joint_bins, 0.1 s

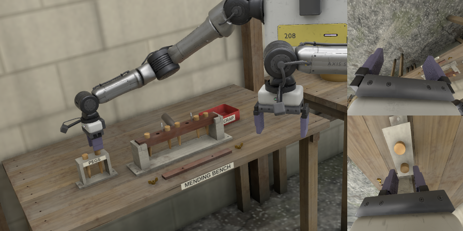R joints -4 57 15 58 56 -81 0, 302 -757 147, 0 0 -100, -58 -82 0, 37. L joints 80 15 -81 90 80 -96 73, 527 -1 388, 0 0 -100, 0 -100 0, 94. Torso joints 531. Base. Camera 1477 218 862, -81 -43 -39, -42 90 -13

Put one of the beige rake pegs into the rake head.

131 126 126 123 127 131 125 101 128 128 128 128 128 128 128 255 128 128 128 128
